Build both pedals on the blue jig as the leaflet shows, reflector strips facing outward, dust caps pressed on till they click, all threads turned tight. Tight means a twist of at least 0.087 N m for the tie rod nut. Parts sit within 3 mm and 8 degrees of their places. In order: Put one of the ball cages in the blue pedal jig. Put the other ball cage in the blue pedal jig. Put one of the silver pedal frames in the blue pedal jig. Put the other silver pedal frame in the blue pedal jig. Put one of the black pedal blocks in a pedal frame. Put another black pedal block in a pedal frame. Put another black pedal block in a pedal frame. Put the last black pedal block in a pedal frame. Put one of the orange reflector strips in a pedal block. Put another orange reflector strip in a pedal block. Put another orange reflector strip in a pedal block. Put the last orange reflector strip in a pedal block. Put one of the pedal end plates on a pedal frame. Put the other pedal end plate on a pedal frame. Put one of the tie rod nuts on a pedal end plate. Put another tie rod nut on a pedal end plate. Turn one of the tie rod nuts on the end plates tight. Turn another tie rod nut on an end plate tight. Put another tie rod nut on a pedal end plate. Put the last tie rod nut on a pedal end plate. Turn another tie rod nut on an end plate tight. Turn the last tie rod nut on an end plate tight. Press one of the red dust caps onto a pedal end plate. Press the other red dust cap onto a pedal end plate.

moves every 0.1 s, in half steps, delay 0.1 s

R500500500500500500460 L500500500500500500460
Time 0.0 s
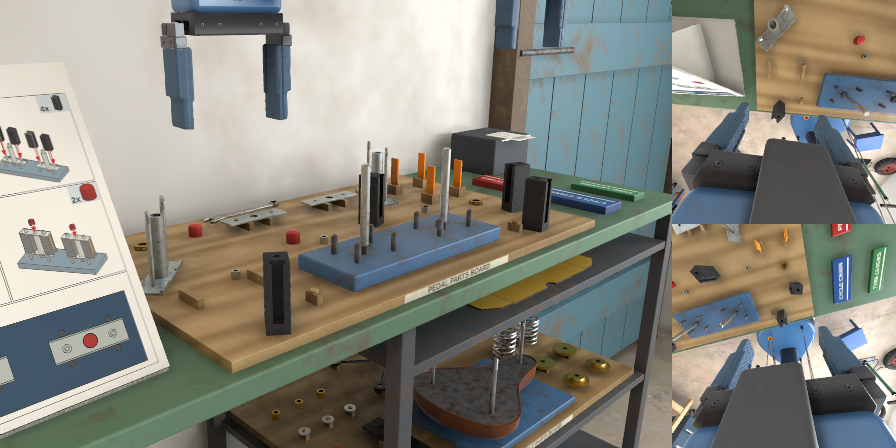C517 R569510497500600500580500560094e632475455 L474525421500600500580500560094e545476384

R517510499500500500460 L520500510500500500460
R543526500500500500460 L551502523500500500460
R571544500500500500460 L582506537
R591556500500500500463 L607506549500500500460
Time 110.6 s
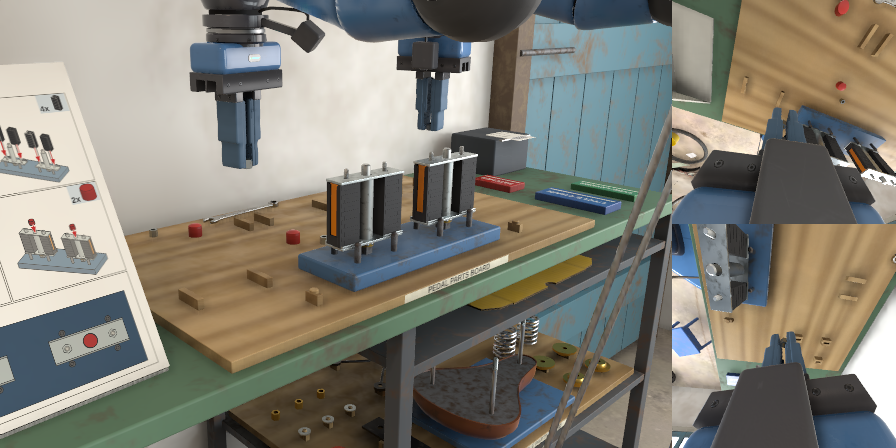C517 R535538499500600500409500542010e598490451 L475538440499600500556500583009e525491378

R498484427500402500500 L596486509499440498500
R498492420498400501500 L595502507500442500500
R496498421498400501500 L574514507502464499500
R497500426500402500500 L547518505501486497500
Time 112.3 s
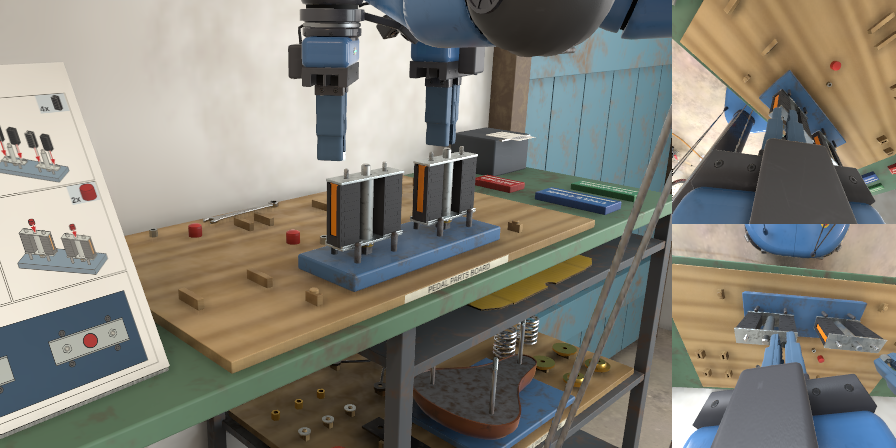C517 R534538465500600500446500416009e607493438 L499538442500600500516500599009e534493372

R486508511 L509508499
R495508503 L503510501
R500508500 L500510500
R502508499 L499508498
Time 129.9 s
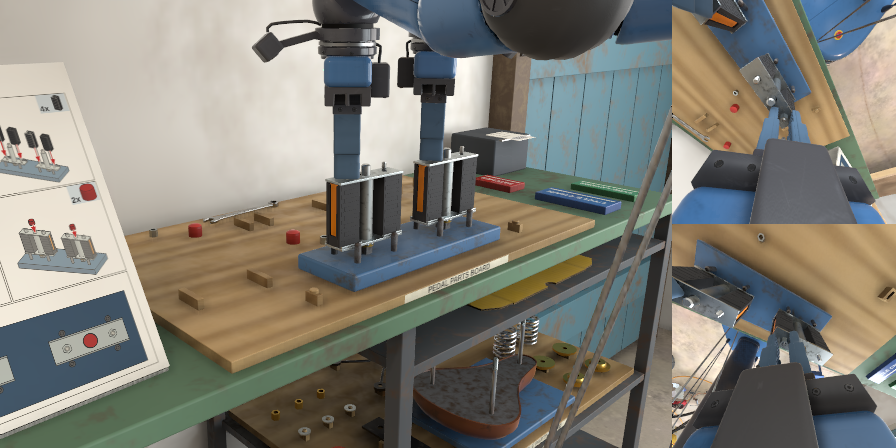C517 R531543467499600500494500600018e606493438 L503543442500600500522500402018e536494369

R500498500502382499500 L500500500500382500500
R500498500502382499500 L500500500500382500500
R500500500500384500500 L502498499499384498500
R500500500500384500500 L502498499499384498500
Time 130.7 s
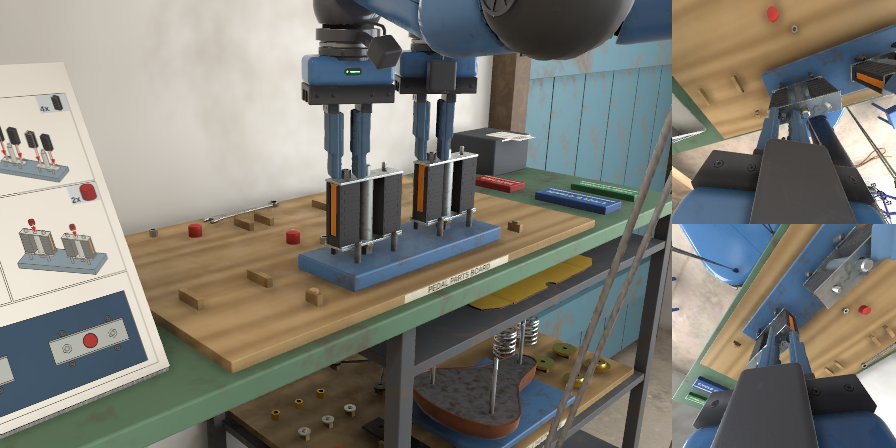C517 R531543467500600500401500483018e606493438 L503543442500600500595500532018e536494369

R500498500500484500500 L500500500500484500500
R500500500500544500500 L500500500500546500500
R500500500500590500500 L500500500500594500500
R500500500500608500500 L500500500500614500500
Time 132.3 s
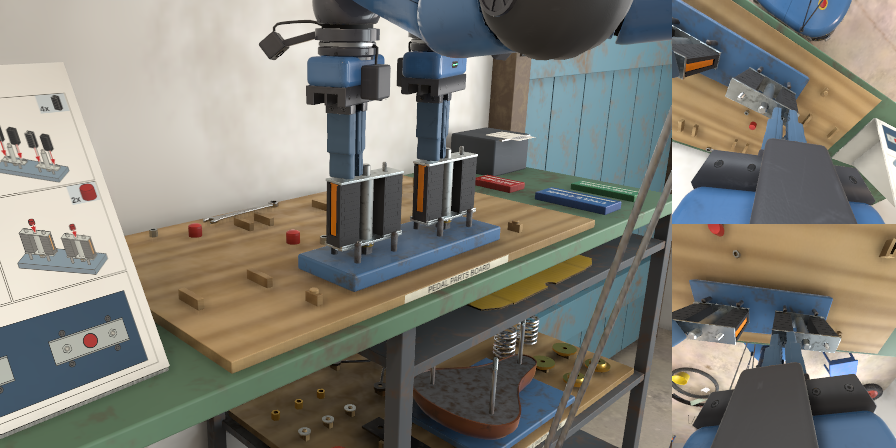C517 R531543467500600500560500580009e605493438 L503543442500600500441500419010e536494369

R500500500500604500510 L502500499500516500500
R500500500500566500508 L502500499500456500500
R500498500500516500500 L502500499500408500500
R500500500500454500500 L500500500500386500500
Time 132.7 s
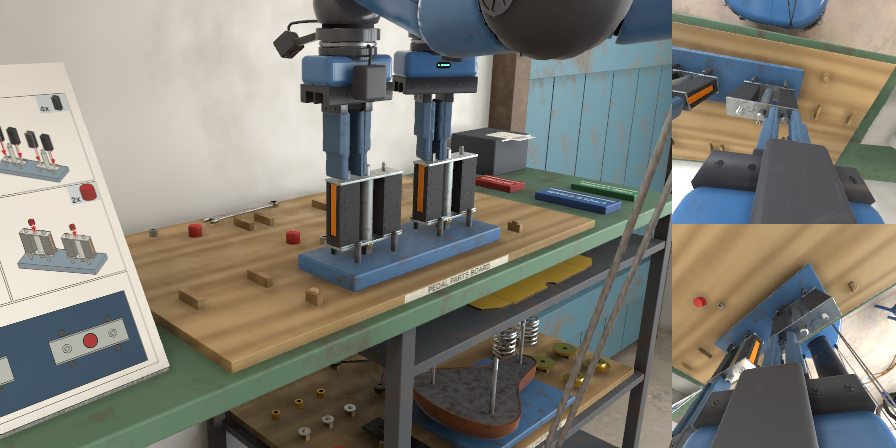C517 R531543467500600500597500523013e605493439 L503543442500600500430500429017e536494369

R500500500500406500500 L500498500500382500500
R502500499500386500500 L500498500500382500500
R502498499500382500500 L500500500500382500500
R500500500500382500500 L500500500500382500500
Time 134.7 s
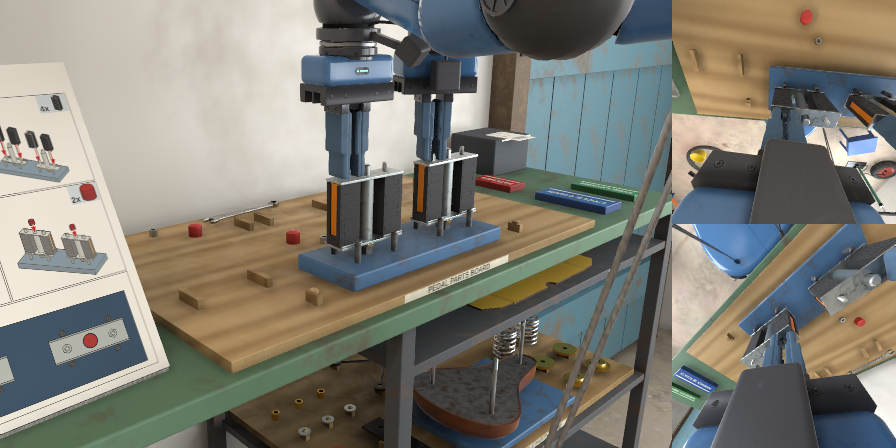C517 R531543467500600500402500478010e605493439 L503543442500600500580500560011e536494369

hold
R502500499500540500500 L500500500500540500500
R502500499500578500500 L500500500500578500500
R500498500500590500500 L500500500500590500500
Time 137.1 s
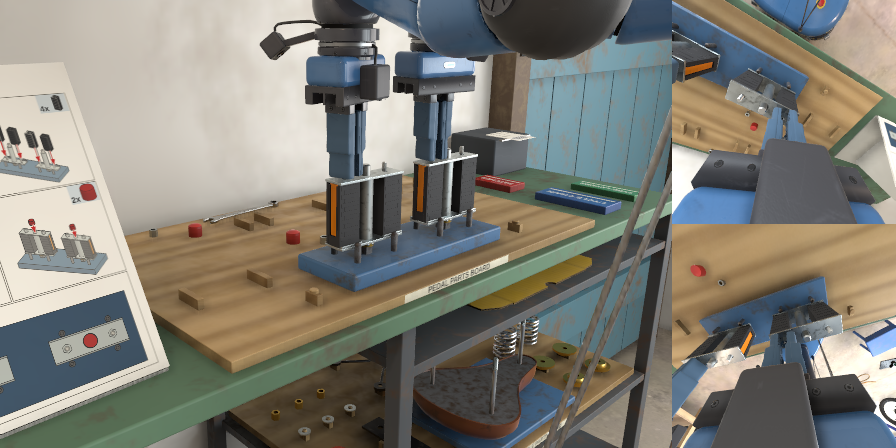C517 R531543467500600500584500554010e605493438 L503543442500600499445500416010e536494369

hold
hold
R500500500500500500510 L502500499500500500510
R500500500500500500507 L502500499500500500507
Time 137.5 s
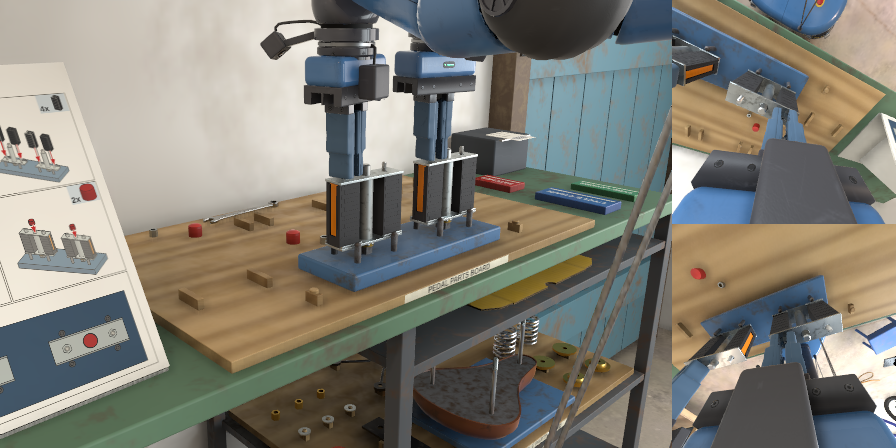C517 R531543467500600500584500554010e605493438 L503543442500600500445500417010e536494369

hold
hold
hold
hold
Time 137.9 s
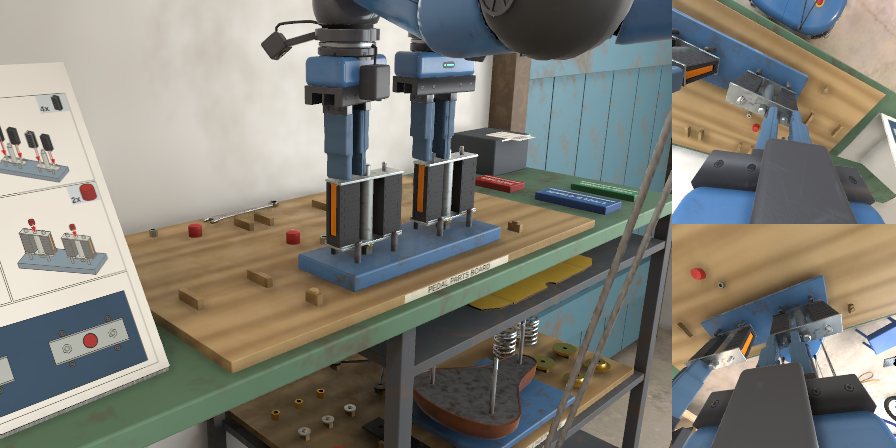C517 R531543467500600500584500554018e605493439 L503543441500600500445500417017e536494369

hold
hold
L497482502
L492468505500496500500
L470472517500474500503
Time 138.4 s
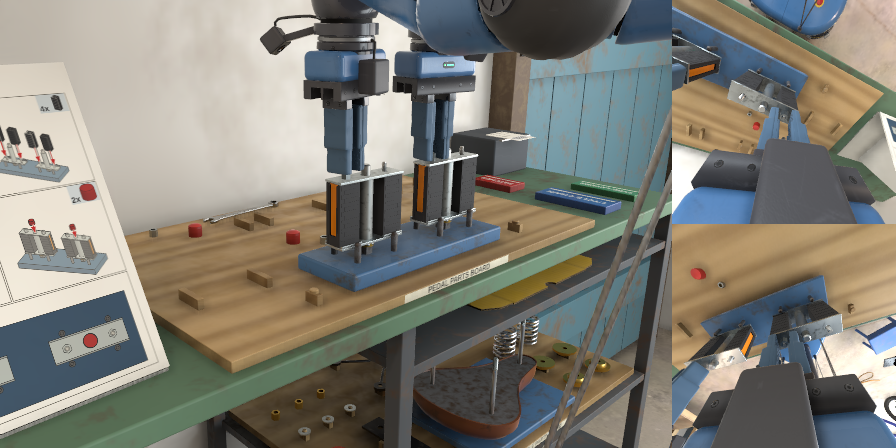C517 R531543467500600500584500554017e605493439 L503541442500600500445500417017e536494369

R500496500 L445482529500450500500
R500478500 L419482544500430500500
R493460500500498500503 L402482552498416501500
R472458501500484500500 L396482556498410501500
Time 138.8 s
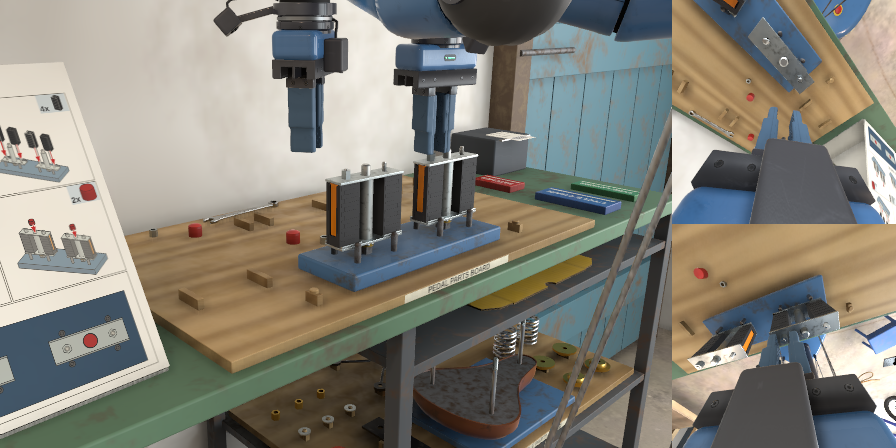C517 R531540467500600500584500554017e605493439 L489536449501600500484500401020e530492379

R446462504500464500500 L396480556501410502500
R419468507500440500500 L395480554501410502500
R400470508500420500500 L395480554500410500500
R396472506500418500500 L395480554500410500500
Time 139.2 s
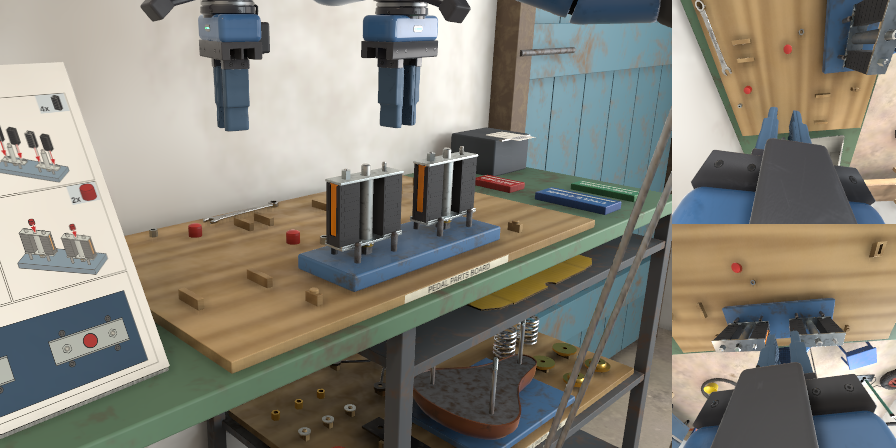C517 R517532468500600500561500579020e594490442 L466532461501600500551500414020e515484395

R406476506500428500500 L397480555501410502500
R429482505500444500500 L407482548501420502500
R453486502501462502500 L423484543501432502500
R478492500501482502500 L446486530501450502500
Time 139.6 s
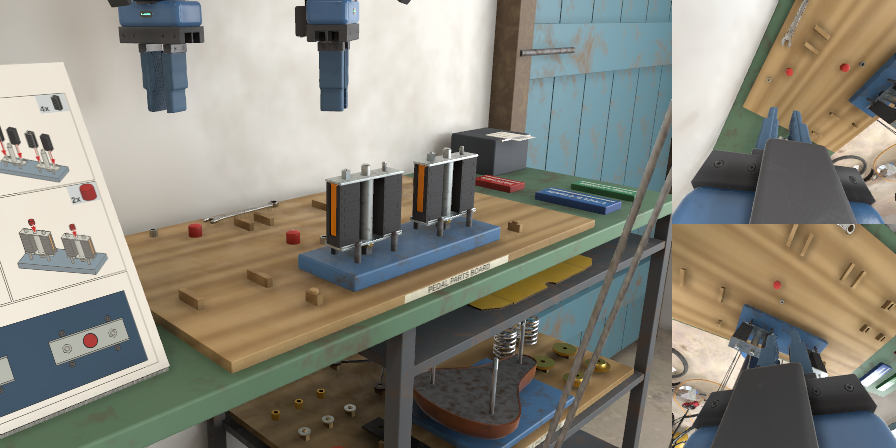C517 R499528469501600500515500599020e575482446 L444529472501600500592499461020e498468410

L467490519501468502500
L484496508501484502500
hold
hold
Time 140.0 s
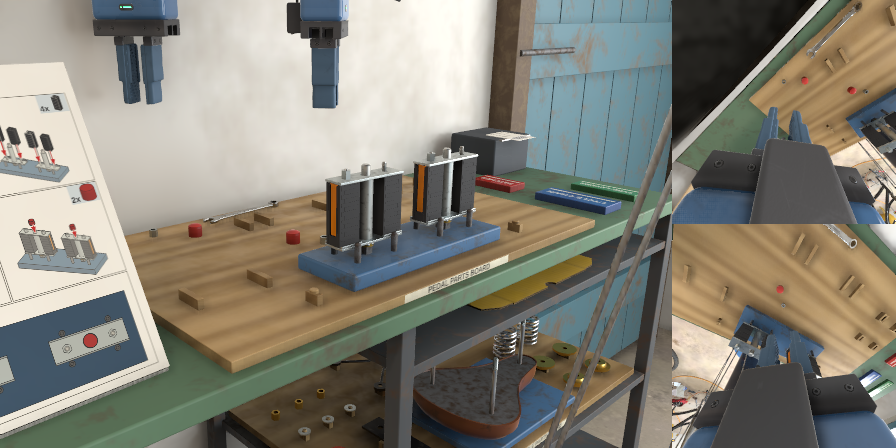C517 R497527469500600500511500599020e573480447 L437527476500600500598500482020e490456417

hold
hold
hold
L501500502
R500498500
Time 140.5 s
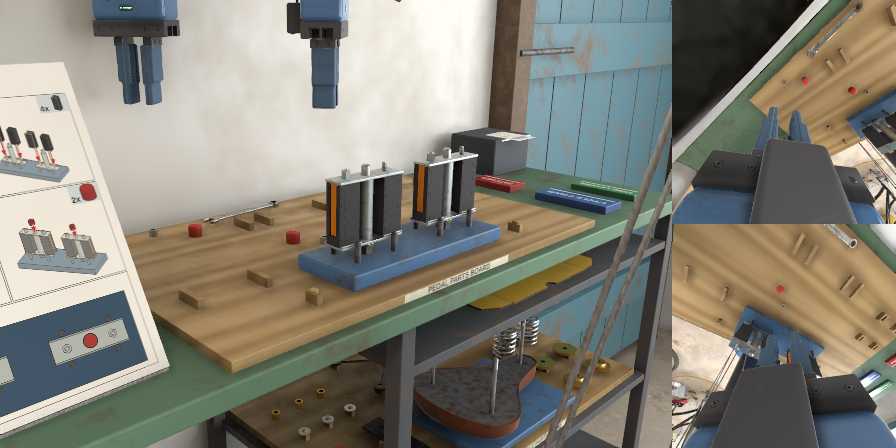C517 R497527469500600500511500599020e573480447 L437527476500600501598500482020e490456416

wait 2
R500500500
hold
R500506500e500506500 L500506500e499504503
R500518500e500518500 L500518500e499514503
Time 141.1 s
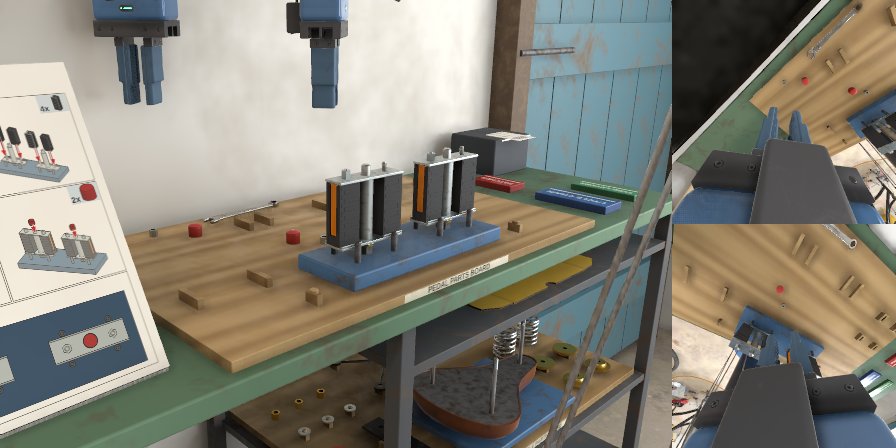C517 R497528469500600500511500599020e573481447 L437528476500600501598500481020e490456417

R502530499e500532500 L500530500e501530502
R500540500e500540500 L500540500e501538502
R500550500e502542499 L500550500e498536504
R500550500e502540499 L500548500e498534504
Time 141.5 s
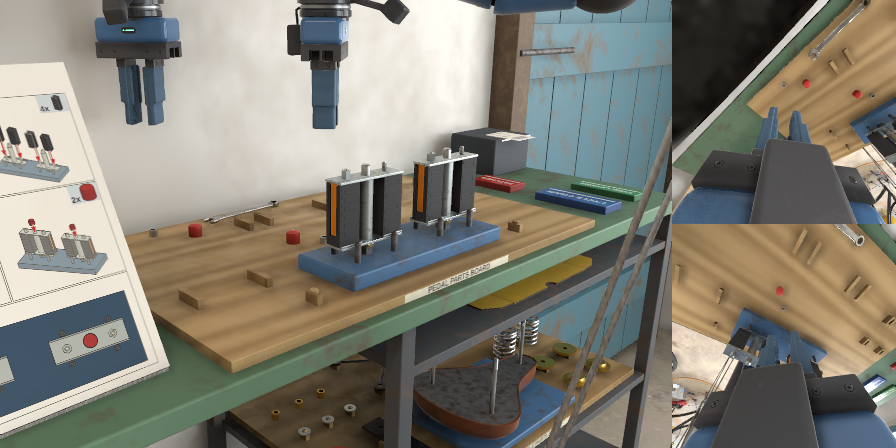C517 R497537469500600500511500599020e573489447 L437537476500600500598500481020e489463417

R500540500e500538500 L500538500e499536503
R500534500e500538500 L500536500e501538502
R502534499e500540500 L502534499e500540500
R502536499e500540500 L502536499e500538500
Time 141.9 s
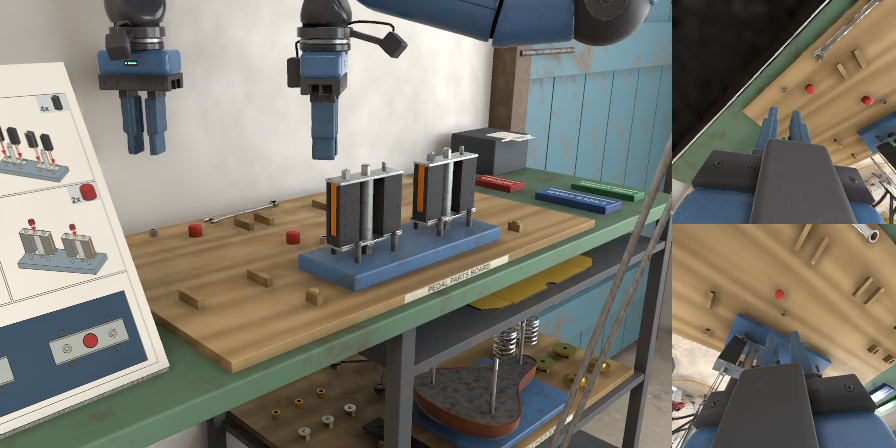C517 R497545469500600500511500599020e573495447 L437545476500600500598500481020e489469417

R500536500e500538500 L500536500e501538502
R500536500e500538500 L500536500e501538502
R500538500e500538500 L500536500e501538502
R500538500e500538500 L502538499e499536503
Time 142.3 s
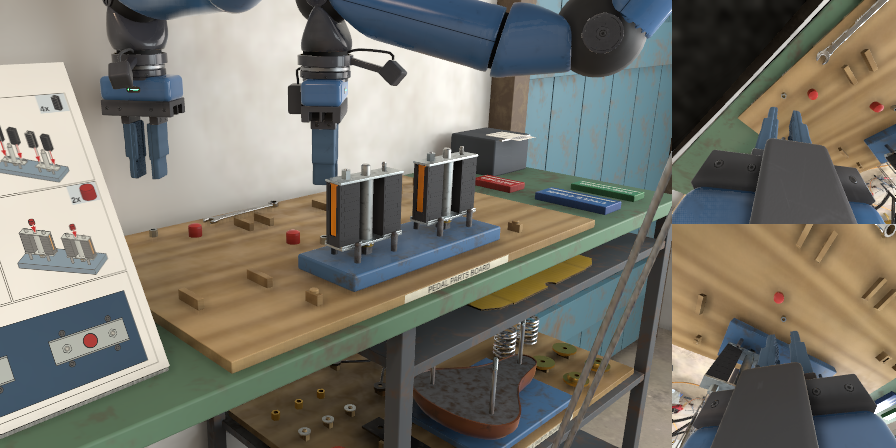C517 R497554469500600500511500599020e573505447 L437554476500600500598500481020e489480417

R500534500e500538500 L500536500e501536502
R500536500e500538500 L500536500e500538500
R500536500e500540500 L500536500e500538500
R502534499e500540500 L502534499e500540500
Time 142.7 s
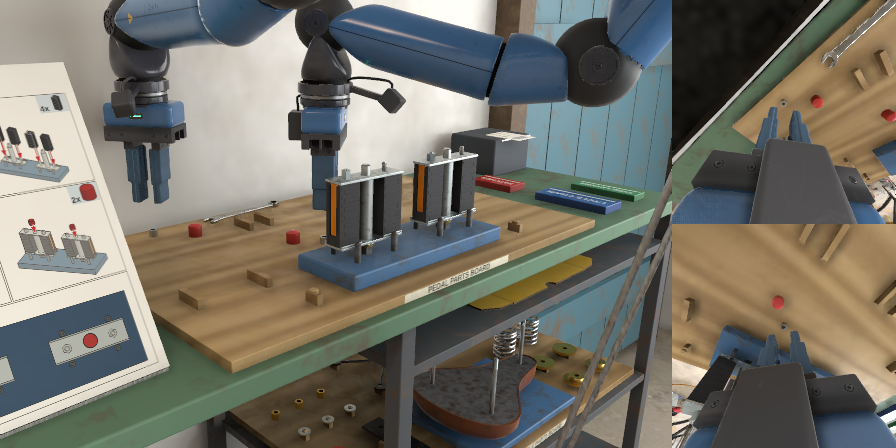C517 R497561469500600500511500599020e573512447 L437562476500600500598500481020e489486417

R500526500e498538501 L500526500e502542499
R500516500e498528501 L500516500e502530499
hold
hold
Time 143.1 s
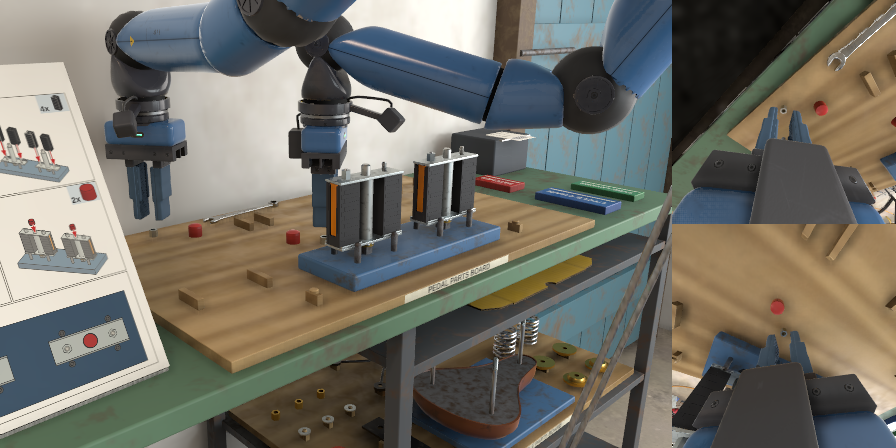C517 R497566469500600500511500599020e573519447 L437567476500600500598500481020e490494417

hold
L502500499
hold
hold
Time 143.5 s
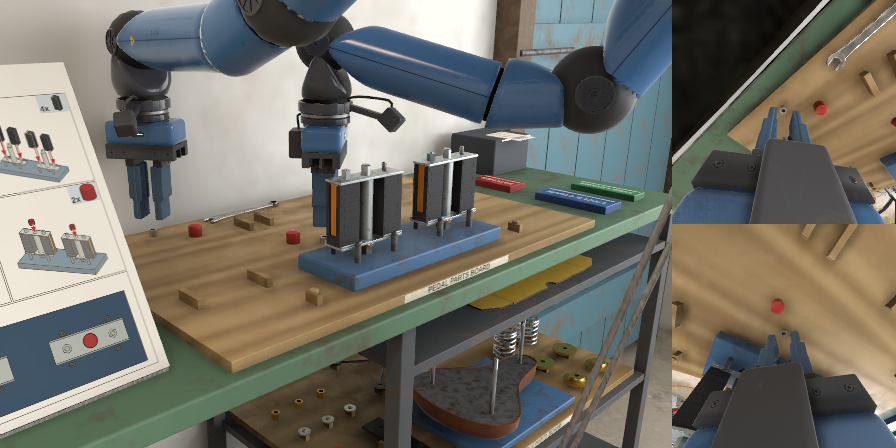C517 R497566469500600500511500599020e573519447 L437566476500600501598500481020e490494417

hold
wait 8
R499514498500492500500 L499512496498504501500
R497528499500486500500 L497526492498506501500
R500532500500490500500 L497530495500504500500
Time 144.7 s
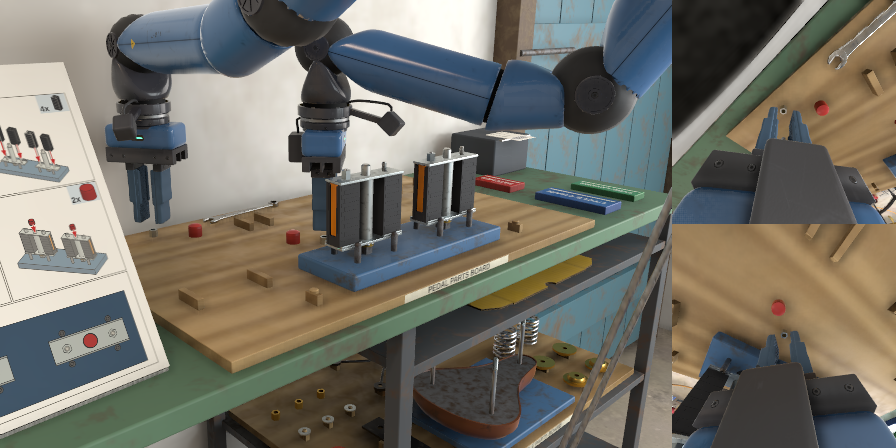C517 R497568469500600500507500600020e573519447 L437568476500600500598500480020e490494417

R500526500500496500500 L499526498500502500500
R500514500 L500514500
R500504500
L500498500
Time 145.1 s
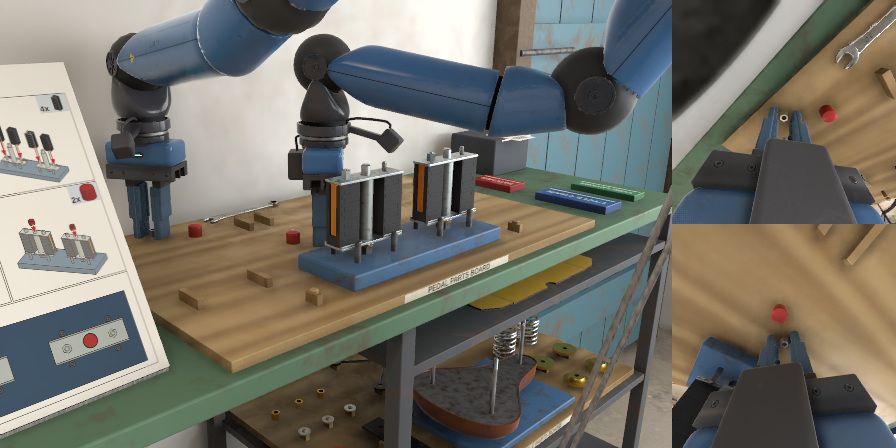C517 R497573469500600500504500600020e573519447 L437573475500600500598500478020e488491418

R502500499500500500486 L502500499500500500486
hold
hold
hold
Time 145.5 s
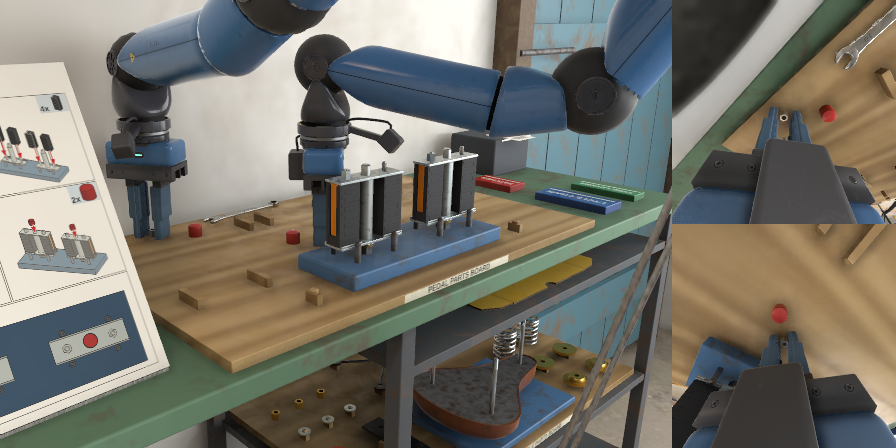C517 R497573469500600500504500600010e573520447 L437573475500600500598500478020e488491418

hold
hold
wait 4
L499498498
hold
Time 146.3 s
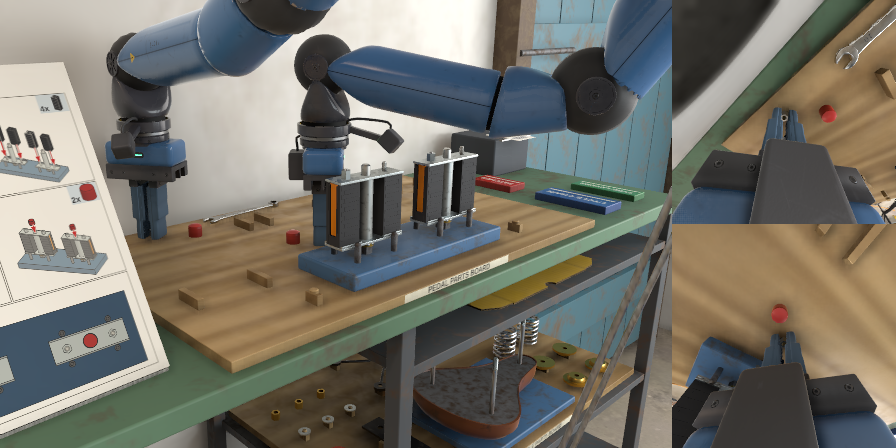C517 R497573469500600500504500600009e573520447 L437573475500600500598500478009e488491418

hold
hold
R500496500 L500496500
R500486500e500488500 L500486500e500488500
R500474500e500474500 L502474499e500472500
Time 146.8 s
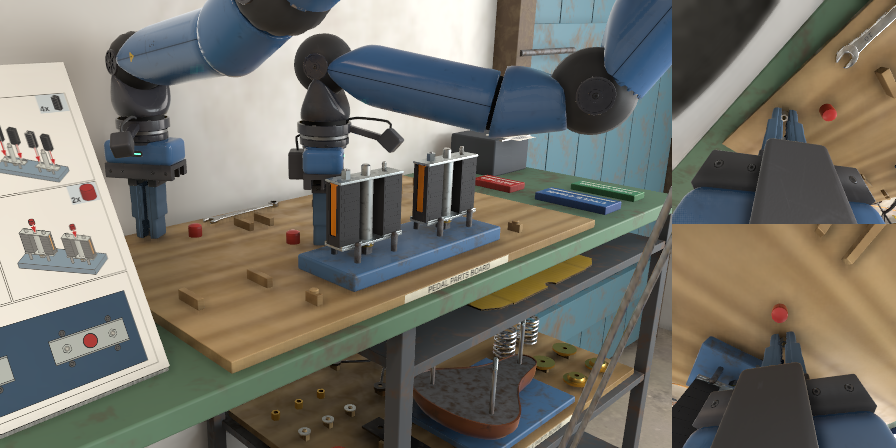C517 R497573469500600500504500600009e573520447 L437572475500600500598500478009e488492418

R500464500e500462500 L502462499e498460501
R502454499e500458500 L502454499e502460499
R502444499e500458500 L500444500e502466496
R500450500e500460500 L502450499e503464498
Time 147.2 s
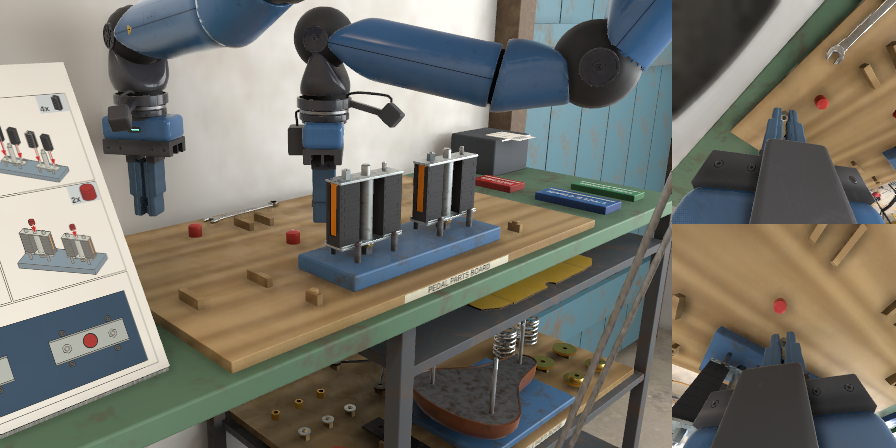C517 R497562469500600500504500600009e573510447 L437561475500600500598500478009e489483417

R500458500e498458501 L502460499e500460500
R500460500e500458500 L500462500e498458501
R500460500e500460500 L500458500e500458500
R500460500e500458500 L502458499e500458500
